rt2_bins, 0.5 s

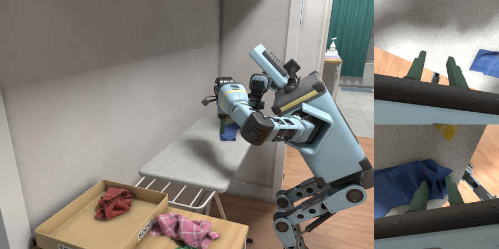R 349 -175 895, 8 8 -99, -69 -71 -11, 33. L 431 294 990, 1 0 -100, 20 -98 0, 40. Base. Camera 168 1583 1466, 30 -90 -33, -95 -32 -1

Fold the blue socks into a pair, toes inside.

0 132 132 128 128 129 128 210 128 128 128 128 128 128 161 128 128 128
